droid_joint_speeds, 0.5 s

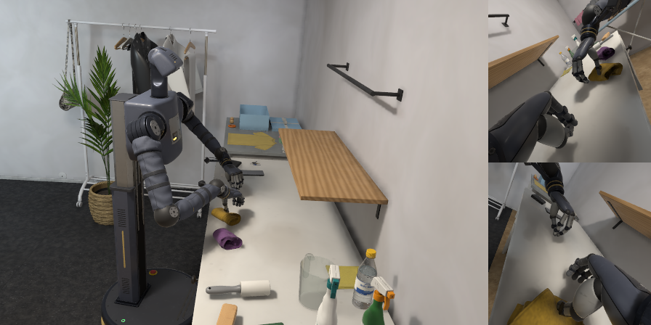R joints 25 27 -68 109 31 -42 2, 376 52 147, 10 24 -96, 37 89 27, 49, tips 15 13 124, 21 78 125, 4 78 125, -13 78 122, -28 80 109. L joints -33 64 -11 115 -54 15 93, 350 240 156, 26 -29 -92, -63 68 -39, 0, tips 10 -42 121, 21 -48 125, 4 -51 126, -13 -51 122, -27 -53 109. Torso joints 751. Base. Camera 683 -1699 1042, -14 93 -35, 98 17 6

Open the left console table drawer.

[-0.09, 0.11, 0.10, 0.18, -0.01, 0.17, 0.01, 0.46, 0.000, -0.001, -0.001, 0.000, 0.007, 0.000, 0.000, 0.006, 0.000, -0.002, 0.007, 0.000, 0.000, 0.007, 0.000, 0.00, 0.00, 0.00, 0.00, 0.00, 0.00, 0.00, 1.00, 0.000, 0.000, 0.000, 0.000, 0.000, 0.000, 0.000, 0.000, 0.000, 0.000, 0.000, 0.000, 0.000, 0.000, 0.000, 0.000, 0.000, 0.000, 0.000]
